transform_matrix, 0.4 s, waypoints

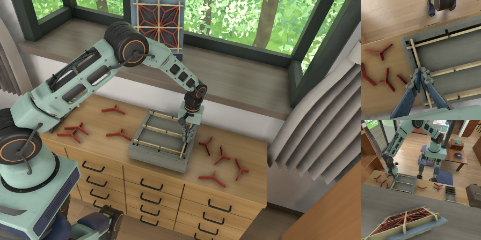R 474 -380 116, 0 -2 -100, 0 100 -2, 5. Base. Camera -269 -451 934, 71 11 -69, 26 -96 12
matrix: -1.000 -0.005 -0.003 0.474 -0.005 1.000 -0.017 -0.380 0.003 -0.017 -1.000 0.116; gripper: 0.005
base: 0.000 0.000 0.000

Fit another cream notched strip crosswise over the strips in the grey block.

matrix: -1.000 -0.004 -0.001 0.475 -0.004 1.000 -0.016 -0.380 0.001 -0.016 -1.000 0.108; gripper: 0.000
